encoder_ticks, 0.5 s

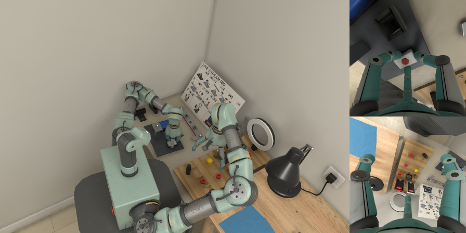R joints 127 15 -82 91 -101 132 125, 382 -21 373, 0 0 -100, 0 100 0, 142, tips 0 -82 147, 71 41 147, -71 41 147. L joints 81 71 -86 134 -131 108 31, 348 323 35, 2 1 -100, 100 4 2, 33, tips 0 24 146, 21 -12 146, -22 -13 146. Torso joints 278. Base. Camera -73 -597 1340, 28 62 -73, 93 -36 6
3495,2219,1111,3084,902,3548,3474,142,0,-82,147,71,41,147,-71,41,147,2974,2855,1065,3570,555,3276,2395,33,0,24,146,21,-12,146,-22,-13,146,278,0,0,2048

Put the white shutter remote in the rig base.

3495,2219,1111,3084,902,3548,3474,142,0,-82,147,71,41,147,-71,41,147,2973,2853,1065,3568,555,3275,2395,43,0,30,146,26,-15,147,-27,-15,146,278,0,0,2048
